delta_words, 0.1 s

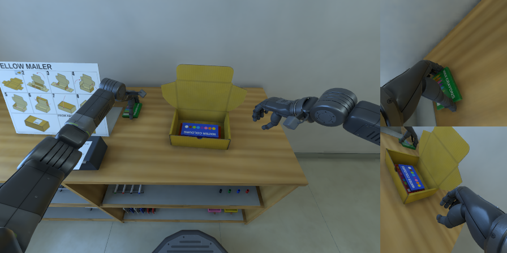R 257 433 397, -9 98 15, -49 -17 86, 26, tips 15 26 124, 21 67 125, 4 68 126, -12 68 121, -28 70 109. L -282 556 603, -7 100 0, -3 0 -100, 96, tips 15 13 123, 21 -102 125, 4 -101 125, -13 -101 121, -27 -96 107. Base. Head 0 47. Camera 571, 0 75 66, 100 0 0

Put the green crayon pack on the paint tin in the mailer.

R right 0 open 1t499500499i499500501m500500501r500500500l500500500 L down 1 tipaway 0 close 13t501468505i500510502m500502501r500502501l499495497
